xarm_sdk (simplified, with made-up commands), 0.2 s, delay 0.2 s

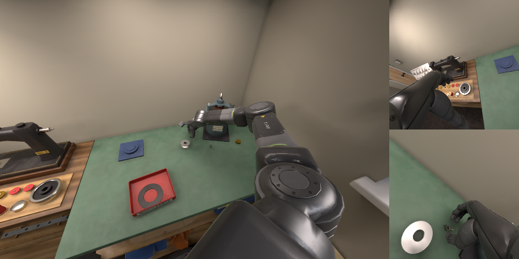R 547 -514 38, 0 0 -100, 91 -41 0, 33, tips 14 23 125, 24 71 125, 6 71 125, -10 41 66, -21 39 60. L 530 146 418, 0 0 -100, -100 0 0, 96, tips 15 12 123, 21 -106 124, 4 -106 125, -13 -107 122, -28 -104 102. Base. Head -44 40. Camera 58 -61 651, 54 -53 -65, -69 -72 1
right.set_servo_cartesian([547.4, -513.6, 37.9, 179.8, 0.0, 65.7])
right.set_gripper_position(288)
right.move_thumb(14.5, 23.3, 124.5)
right.move_index(23.9, 70.8, 124.9)
right.move_middle(6.0, 70.8, 125.0)
right.move_ring(-10.3, 40.6, 66.1)
right.move_little(-21.1, 39.0, 59.7)
left.set_servo_cartesian([530.4, 146.2, 418.2, 179.9, 0.1, -90.0])
left.set_gripper_position(850)
left.move_thumb(15.1, 12.0, 123.1)
left.move_index(21.1, -105.6, 124.2)
left.move_middle(4.0, -106.2, 125.3)
left.move_ring(-12.5, -106.9, 121.5)
left.move_little(-28.1, -104.4, 102.2)
base.move(0.0, 0.0, 0.0)
head.move(-44.0, 40.3)

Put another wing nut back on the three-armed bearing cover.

right.set_servo_cartesian([547.3, -515.5, 19.5, 179.8, 0.0, 65.6])
right.set_gripper_position(188)
right.move_thumb(15.0, 30.7, 124.5)
right.move_index(23.9, 66.8, 124.9)
right.move_middle(6.0, 65.1, 125.0)
right.move_ring(-10.4, 40.8, 65.3)
right.move_little(-20.7, 39.1, 59.8)
left.set_servo_cartesian([530.4, 146.0, 418.3, 179.9, 0.1, -90.0])
base.move(0.1, 0.0, 0.0)
